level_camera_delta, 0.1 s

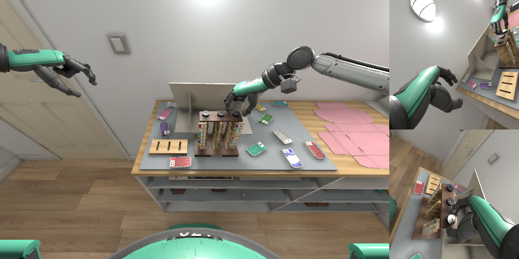R 160 312 376, -1 100 1, -91 -2 41, 38, tips 15 21 124, 24 74 125, 6 74 125, -10 40 62, -22 39 56. L -341 205 367, 22 94 26, -61 34 -71, 42, tips 15 -18 125, 24 -76 126, 6 -76 125, -10 -40 66, -21 -39 60. Base. Head 0 45. Camera 541, 0 74 68, 100 0 0

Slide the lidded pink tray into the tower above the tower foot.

R500490500500500500503t501498500i500502501m500501500r500501503l501500503 L500500500500500500501t500501500m500501500r500500500l500500500 B500500500
